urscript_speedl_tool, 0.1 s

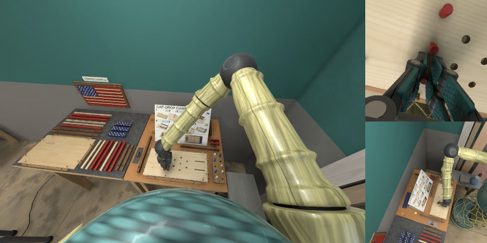R -106 789 350, 0 100 0, 99 0 -11, 10. Base. Camera 1684, 0 72 69, 100 0 0

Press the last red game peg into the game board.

speedl(in_tool([0.000, -0.001, 0.005, -0.02, 0.00, 0.00]), a=5)
rq_move(197)
set_base([0.000, 0.000, 0.00])
